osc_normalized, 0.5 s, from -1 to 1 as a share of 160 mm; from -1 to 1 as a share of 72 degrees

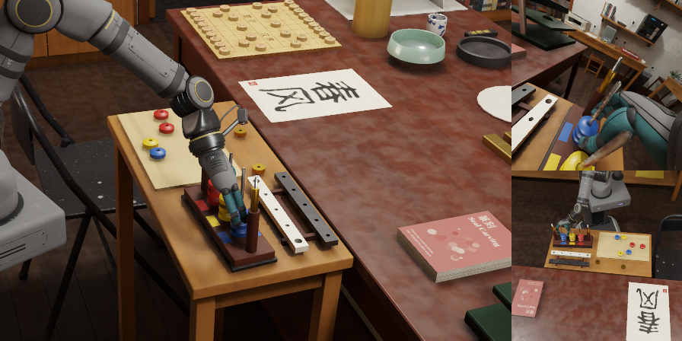R 387 -328 81, 28 -17 -95, -52 -85 0, 40, tips 13 13 105, 20 66 106, 6 66 105. Base. Camera -472 -1236 944, 60 60 -53, 74 -67 6

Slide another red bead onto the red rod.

[-0.076, 0.453, 0.033, 0.001, 0.003, 0.029, -0.09, -0.001, -0.011, 0.000, 0.000, 0.007, 0.000, -0.003, 0.007, 0.000, 0.000, 0.000, 0.000]
